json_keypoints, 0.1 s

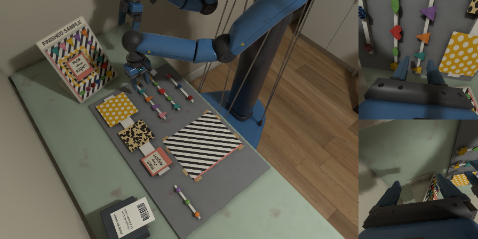R 397 -326 954, 37 0 -93, 0 100 0, 94. L 480 -106 855, 0 0 -100, 100 0 0, 47. Base. Camera 768 560 1692, -32 -43 -84, -81 59 0
{"right": {"points": [351.9, -326.0, 1065.0, 396.8, -383.0, 953.8, 396.6, -269.0, 953.7]}, "left": {"points": [480.1, -105.6, 975.4, 513.7, -105.8, 855.5, 447.0, -105.7, 855.4]}, "base": [0.0, 0.0, 0.000]}

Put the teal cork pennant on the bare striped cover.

{"right": {"points": [352.0, -326.1, 1064.6, 396.9, -383.1, 953.3, 396.7, -269.1, 953.2]}, "left": {"points": [480.1, -101.6, 973.6, 513.6, -101.8, 853.7, 446.9, -101.7, 853.6]}, "base": [0.1, 0.1, 0.000]}
